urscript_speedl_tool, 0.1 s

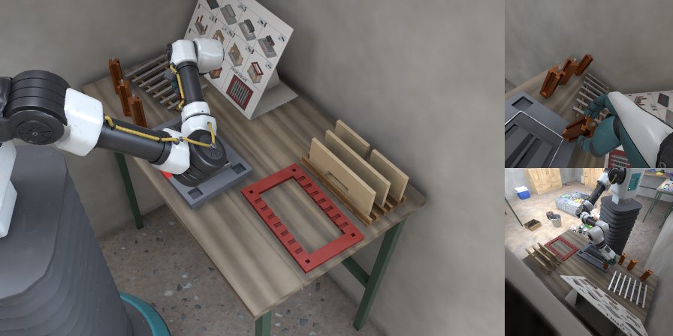R -189 951 1100, -1 100 2, -63 -2 78, 38, tips 15 20 124, 23 73 125, 7 73 125, -10 40 65, -22 39 59. Base. Camera 1071, 0 76 65, 100 0 0

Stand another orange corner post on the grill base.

speedl(in_tool([-0.001, 0.003, -0.051, 0.00, 0.00, 0.00]), a=5)
rq_move(148)
set_thumb([0.001, -0.014, -0.001])
set_index([0.000, 0.016, 0.000])
set_middle([0.000, 0.015, 0.000])
set_ring([0.000, 0.000, 0.000])
set_little([0.000, 0.000, 0.000])
set_base([0.000, 0.000, 0.00])
